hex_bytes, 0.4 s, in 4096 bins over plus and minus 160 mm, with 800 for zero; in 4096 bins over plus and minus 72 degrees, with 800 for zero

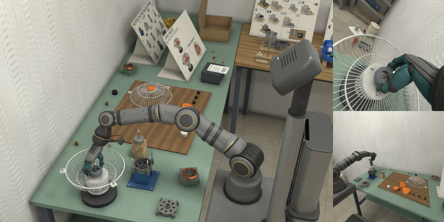R -295 1158 1192, 0 100 0, -66 -1 -75, 43, tips 13 8 104, 18 63 105, 3 64 105. Base. Camera 1297, -1 59 81, 100 1 0

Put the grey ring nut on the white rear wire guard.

7FA7FC8338067FD800A747EC7FF801800800800800800800800800800
